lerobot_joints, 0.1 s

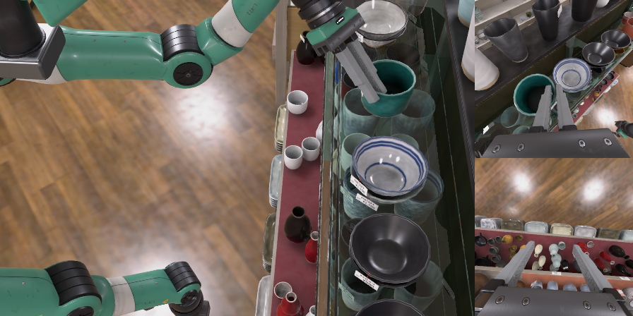R joints -39 30 25 0 -55 39, 274 25 982, 0 0 -100, 0 100 0, 80. L joints 18 67 72 -144 104 -35, 592 240 1531, 59 -42 -70, -60 -80 -3, 9. Torso joints 637. Base. Camera 490 -403 2184, -12 60 -79, 99 12 -6
{"right_j1.pos": -39.3, "right_j2.pos": 30.1, "right_j3.pos": 24.9, "right_j4.pos": 0.0, "right_j5.pos": -55.0, "right_j6.pos": 39.3, "right_grip.pos": 100, "left_j1.pos": 17.5, "left_j2.pos": 67.0, "left_j3.pos": 71.8, "left_j4.pos": -143.8, "left_j5.pos": 103.7, "left_j6.pos": -35.3, "left_grip.pos": 11, "t1.pos": 637.1, "forward.pos": 0.0, "left.pos": 0.0, "turn_left.pos": 0.0}

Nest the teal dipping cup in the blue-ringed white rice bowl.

{"right_j1.pos": -39.3, "right_j2.pos": 30.1, "right_j3.pos": 24.8, "right_j4.pos": 0.0, "right_j5.pos": -54.9, "right_j6.pos": 39.3, "right_grip.pos": 100, "left_j1.pos": 14.8, "left_j2.pos": 68.6, "left_j3.pos": 70.1, "left_j4.pos": -142.4, "left_j5.pos": 104.6, "left_j6.pos": -36.6, "left_grip.pos": 0, "t1.pos": 637.1, "forward.pos": 0.0, "left.pos": 0.0, "turn_left.pos": 0.0}
